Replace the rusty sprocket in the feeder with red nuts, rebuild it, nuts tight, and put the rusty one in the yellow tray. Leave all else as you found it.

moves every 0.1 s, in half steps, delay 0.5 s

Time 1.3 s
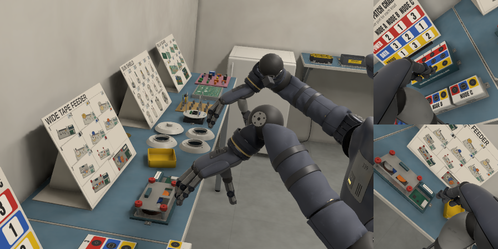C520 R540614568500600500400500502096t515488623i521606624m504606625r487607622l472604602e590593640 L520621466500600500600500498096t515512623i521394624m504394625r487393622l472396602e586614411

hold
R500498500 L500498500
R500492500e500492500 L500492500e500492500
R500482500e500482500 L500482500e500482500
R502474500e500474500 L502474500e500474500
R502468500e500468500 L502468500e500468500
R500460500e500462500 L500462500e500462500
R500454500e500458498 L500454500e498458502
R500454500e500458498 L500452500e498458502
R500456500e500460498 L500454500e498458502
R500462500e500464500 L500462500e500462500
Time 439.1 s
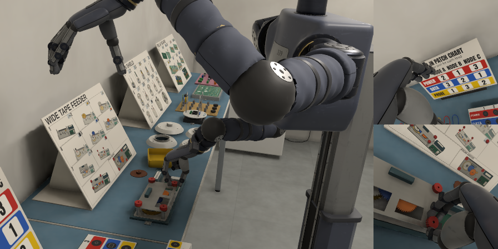C520 R501661557500600500409500542013t513533624i524561625m506562625r490543556l478542551e582624602 L458547450500600500599500511096t515512623i521394624m504394625r487393622l472396602e531541404

R500498500t500499500i500501500m500501500
Rt500497500i500502500m500502500
R500496500t501496500i500503500m499503500
R500490500t501496500i500504500m499504500
R500484500t502496500i500505500m500504500r500500503l500499501
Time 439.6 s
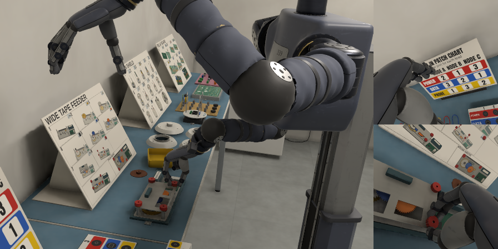C520 R501661557500600500409500542014t512533624i524561625m506561625r490543556l478542551e582624602 L458547451500600500599500511096t515512623i521394624m504394625r487393622l472396602e531541404

R500476500r500499504l501498505
R500472500m501502500r500498507l500499504
R500482500t501499500r500499504l500499503
Rr500501504l500500502
Rr500500502
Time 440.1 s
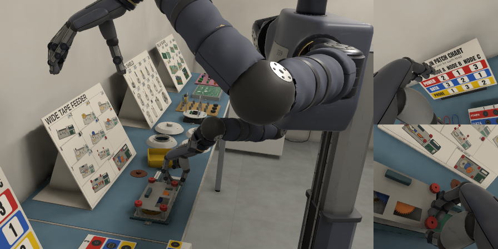C520 R501659557500600500410500543024t513527624i524566625m506566625r490543556l478541551e582624601 L458547451500600500599500511096t515512623i521394624m504394625r487393622l472396602e531541404

Rr500500502l501500502
hold
Rt500496501i499506501m499496498r500499501
Rt500484503i497518503m498484486r500499501l500499501
Rt500472501i495529501m499476469r500499501
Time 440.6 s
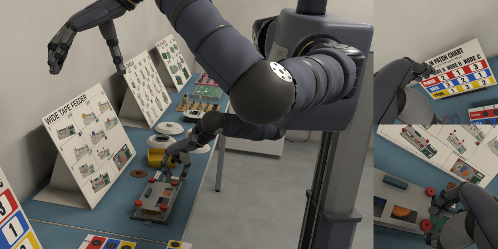C520 R501655557500600500410500543027t515526624i524568625m507568625r490541564l478540557e582624601 L458547450500600500599500511096t515512623i521394624m504394625r487393622l472396602e531541404

Rt500468498i495530497m500481458r500500501l500500501
Rt501476497i494520496m501492465r500500501l500500501
Rm501498483
Rm501499494
Rm500500497
R499500502t499508501i499496501
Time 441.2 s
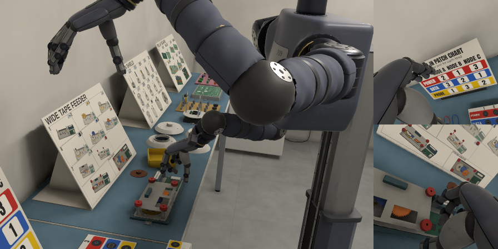C520 R501655557500600500410500543055t514500626i520596627m505545595r490540565l478539558e582624601 L458547450500600500599500511096t515512623i521394624m504394625r487393622l472396602e531541404

R489500513500496500500t499515501i499489501e488498518
R475500528500492500500t500516498i500488501e480496531
R459500545500490500500t500514492i500486495e472492541
R444500560500488500500t501514484i500487489e467488551
R432500575500488500500t501510485i501487483e459484561
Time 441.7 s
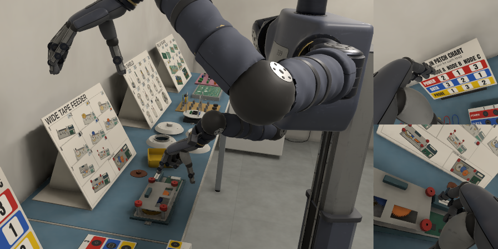C520 R501655557500600500410500543070t515489623i516605624m506543575r490540566l478539559e582624601 L458547450500600500599500511096t515512623i521394624m504394625r487393622l472396602e531541404

R423498586500488500500t501511490i501490487
R417498590500486500500t501511496i501490493
R421504587500486500500t501508499
R438526567501488502500t500502499i500497499m500500499r500500499
R459550545499488502500t500498500i501497500r499500500
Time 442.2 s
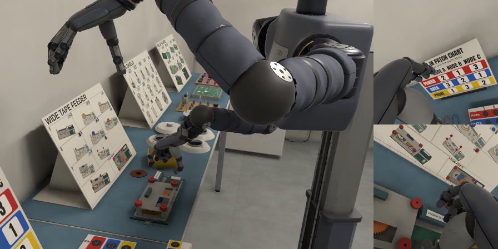C520 R488655571500600500406500534033t516514610i515581615m506544575r490540566l478539559e573622613 L458547450500600500599500511096t515512623i521394624m504394625r487393622l472396602e531541404

R481558522501490502500t500499500i501496500r499500500
R497552505501492502500t500501500r500500501
R503534497500494500500i500499500r501500500
Rt500506498i500495498m500500498r501500498l501501499
Rt500501500i500498500m500500501r500500499l501500500
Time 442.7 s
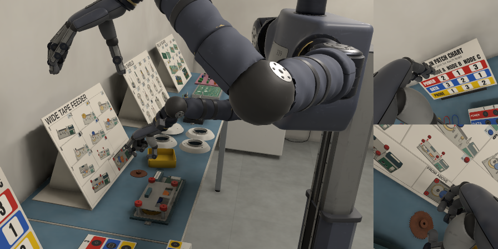C520 R470661591501600500402501522020t517523606i517572607m506544574r490540566l478539559e564616626 L457547451500600500599500511096t515512623i521394624m504394625r487393622l472396602e531541404

Rt501505499i501494498m500500499r500500498l501500499
Rt500500501i499502501m500500502r500500501l500500501
R500502500i499503501
R500506500l500500501
R500514500t500499500
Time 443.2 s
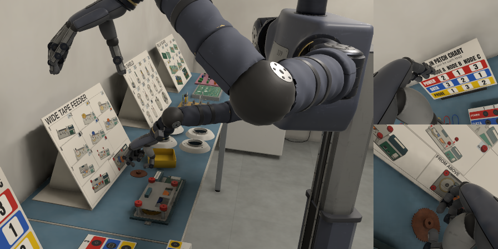C520 R469668591500600500402500517014t517526605i518566607m506544573r490540565l479539559e564616626 L458547450500600500599500511096t515512623i521394624m504394625r487393622l472396602e531541404

R500522500
R500524500
R500520500
R502512499
hold
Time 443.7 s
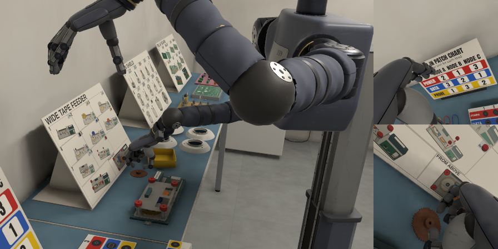C520 R469669591500600500402500517015t517526606i517568608m506544575r490540566l479539560e565616626 L458547450500600500599500511096t515512623i521394624m504394625r487393622l472396602e531541404

hold
R500502500e504504493
Ri500499500e516516468
Re526526445
Re527530434
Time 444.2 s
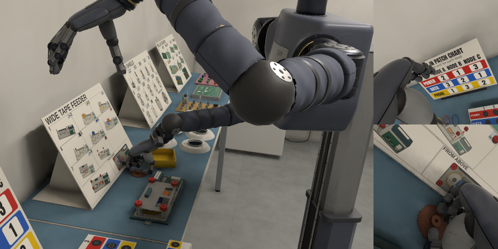C520 R469673591500600500402500517015t517526606i517568608m506544575r490540566l479539560e565617624 L458547450500600500599500511096t515512623i521394624m504394625r487393622l472396602e531541404

Re522528431
Ri500500501e520524430
Re514518434
hold
hold
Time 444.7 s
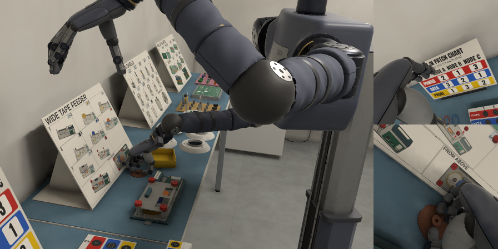C520 R469674591500600500402500517015t517526606i517568607m506544575r490540566l479539560e569622614 L458547451500600500599500511096t515512623i521394624m504394625r487393622l472396602e531541404

hold
Rt500505500i500495500
Rt501508500i501494500
R501502502t500503499i500497499m500500499r500500499l500500499
Rt501504498i501495498m500500497r500500497l500500497
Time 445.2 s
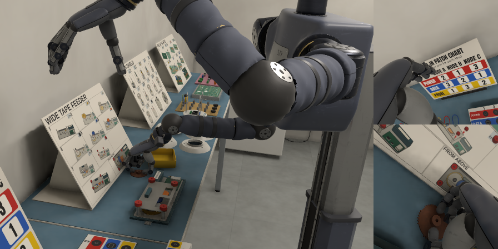C520 R469674591500600500402500517015t517526606i517568608m506544575r490540566l479539560e572625602 L458547450500600500599500511096t515512623i521394624m504394625r487393622l472396602e531541404

Rt501507497i501493497l501500497
Rm500500497r500500497
R500498500t501507498i501493498m500500497r500500497l501501498
R500492500i501494498m500500497l500500498
R500482500500496500500t500503499i501496499m500500497r500500497l500500498
R500470500500480500500t500502499i501497499m500500497r500500497l500500498
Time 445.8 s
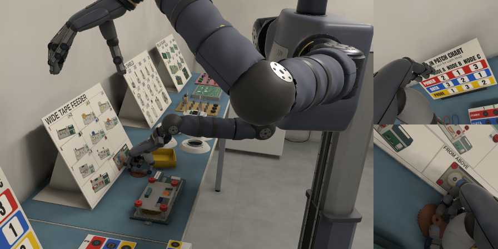C520 R469674592500600500402500517005t518532605i518561606m506543572r490540564l479539557e572625602 L458547450500600500599500511096t515512623i521394624m504394625r487393622l472396602e531541404

R500458500500464500500m500500497l500501498
R504440505500452500500m500500497r499501498l500501498
R511432518498446501500t500504498i500496498m500500497l500501498
R531456550498440501500t500505498i500495498m500501498r500501498e509434620
R551484577499436498500t500506497i500494497r500501499l500501499e528410627
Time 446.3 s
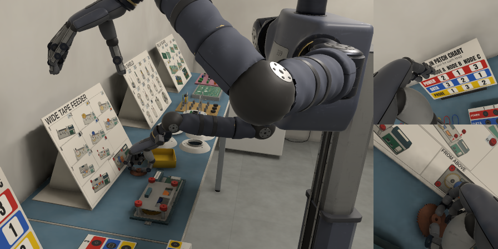C520 R469670591500600500401500511005t518533606i518561607m506544568r491540560l479539554e572624606 L458547450500600500599500511096t515512623i521394624m504394625r487393622l472396602e531541404

R559494589498438499500t500507497i501493497m500501499r500501499l500501499e528394621
R556500588498440501500t501508496r500501499e520398598
R544510575498442501500i501493496r500501499e504424565
R532518553500450500500t501509496i502491496r500501499
R516524527500462500500t501507498i502492497
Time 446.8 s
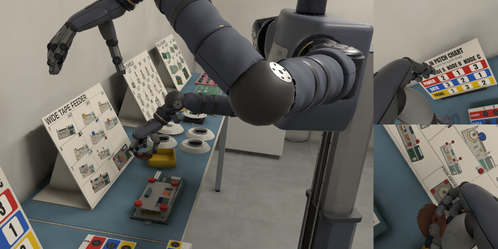C520 R476658601500600501409501460005t517533606i518561607m506544564r490541557l478541552e573609635 L457547450500600500599500511096t515512623i521394624m504394625r487393622l472396602e531541404

R504526507500474500500t501504499i501495498
R501514502500486500500i500496498
R502504499
Rt500504498
Rr500500501
